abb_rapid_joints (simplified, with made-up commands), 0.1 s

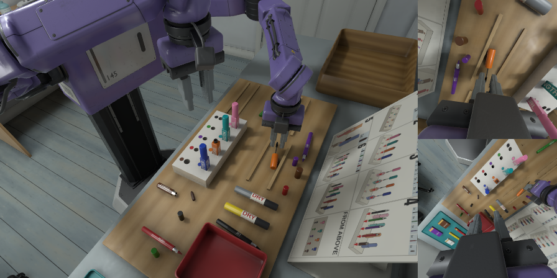R joints 119 24 88 84 -18 -128 -51, 485 -60 304, 0 0 -100, 34 94 0, 30. L joints 96 31 79 81 -54 -99 15, 572 135 66, 0 -1 -100, -90 -43 0, 15. Torso joints 658. Base. Camera 773 -312 610, -49 46 -74, 74 67 -7
T_ROB_R: MoveAbsJ [119.4,23.5,88.0,83.5,-17.8,-128.5,-51.4], v10, fine, tool0;
T_ROB_R: g_MoveTo 29.9;
T_ROB_L: MoveAbsJ [95.8,30.9,78.8,81.3,-53.5,-98.9,15.4], v10, fine, tool0;
T_ROB_L: g_MoveTo 14.6;
Set_torso [657.6];
Set_base [0.0,0.0,0.0];

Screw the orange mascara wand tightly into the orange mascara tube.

T_ROB_R: MoveAbsJ [119.7,23.3,87.8,83.1,-17.3,-128.8,-51.3], v20, fine, tool0;
T_ROB_L: MoveAbsJ [94.9,30.7,78.6,81.0,-54.6,-97.9,15.0], v40, fine, tool0;
Set_torso [655.4];
Set_base [0.1,0.0,0.0];
